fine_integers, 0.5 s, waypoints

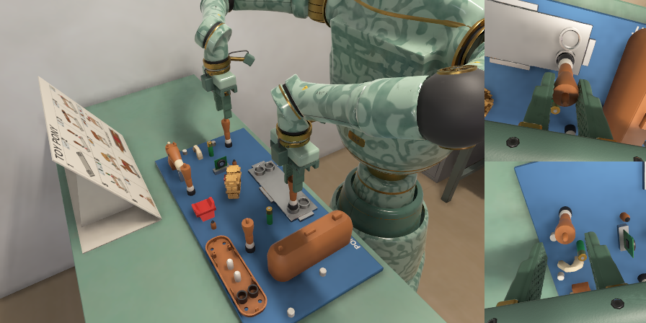R 419 -247 139, 0 0 -100, 1 100 0, 41. L 408 72 110, 0 0 -100, 2 100 0, 23. Base. Camera 740 539 657, -32 -70 -64, -87 48 -8
41864,-24687,13867,-138,-31366,41,4052,40755,7224,11002,-272,-31368,32,2298,0,0,0

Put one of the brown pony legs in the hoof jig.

41872,-24690,13555,-138,-31367,41,4052,40735,7268,10046,-154,-31379,192,58,-1,0,0
